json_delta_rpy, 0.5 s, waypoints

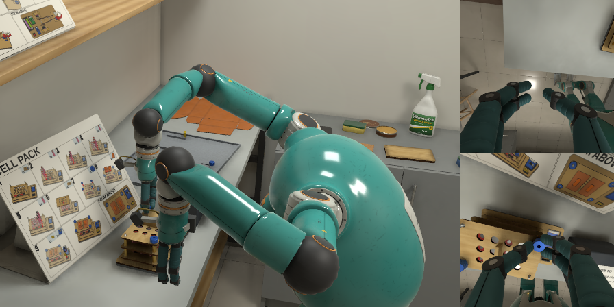R 485 22 101, 1 0 -100, 7 -100 0, 9, tips 0 -13 146, 12 13 147, -12 12 147. L 361 393 171, 0 0 -100, -8 -100 0, 17, tips 0 18 145, 12 -17 146, -12 -17 147. Base. Camera 229 1321 858, 3 -91 -41, -100 -6 6

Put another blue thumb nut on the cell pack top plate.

{"right": {"position": {"x": -0.6, "y": -2.6, "z": 1.6}, "rotation": {"roll": 0.0, "pitch": -0.1, "yaw": 18.7}, "grip": 0.13, "thumb": {"thumb_x": 0.0, "thumb_y": -4.0, "thumb_z": -0.5}, "index": {"index_x": 0.0, "index_y": 4.2, "index_z": -0.2}, "middle": {"middle_x": 0.0, "middle_y": 4.2, "middle_z": -0.3}}, "left": {"position": {"x": 0.0, "y": -0.1, "z": 0.1}, "thumb": {"thumb_x": 0.0, "thumb_y": 0.1, "thumb_z": 0.0}, "index": {"index_x": 0.0, "index_y": 0.5, "index_z": 0.2}, "middle": {"middle_x": 0.0, "middle_y": 0.7, "middle_z": 0.0}}}
